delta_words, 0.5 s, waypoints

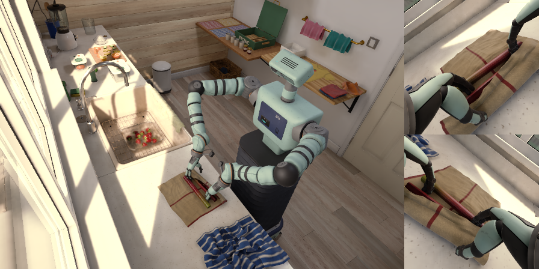R 30 1123 918, 30 95 -3, -77 23 -59, 50, tips 13 9 105, 17 70 105, 4 72 105. L 119 1129 803, 7 95 31, 77 -25 59, 49, tips 13 -9 105, 18 -71 106, 4 -70 105. Base. Camera 2063, 4 67 74, 100 -6 0

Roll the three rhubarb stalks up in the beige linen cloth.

R left 6 up 19 near 2 tipaway 4 ccw 1 tipright 5 close 8t500507500i500493500m500498500 L left 6 up 22 near 3 tipaway 3 ccw 1 tipright 4 close 13t500493500i500506500m500506500 B500500500
